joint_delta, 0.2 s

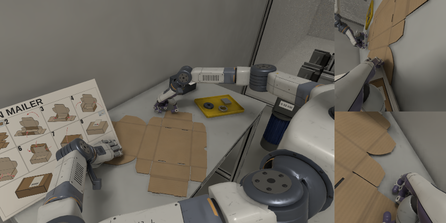R joints 78 26 -90 57 88 -53 -9, 700 -150 6, -14 -11 -98, 76 62 -18, 28, tips 16 17 107, 16 76 108, 6 44 74, -10 40 66, -22 39 60. L joints 69 59 -85 87 112 -40 -88, 608 269 10, 45 1 -89, -1 100 0, 96, tips 15 36 106, 21 -130 107, 4 -131 108, -13 -131 105, -31 -125 83. Torso joints 690. Base. Camera 41 519 675, 57 -58 -57, -68 -73 7

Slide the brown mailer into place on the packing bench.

R492498502494500505490501t500499500i500499500m500500500r500500500l500500500 L500500500499501500499500t500500500i500500501m500500501r501501500l500500501 B500500500
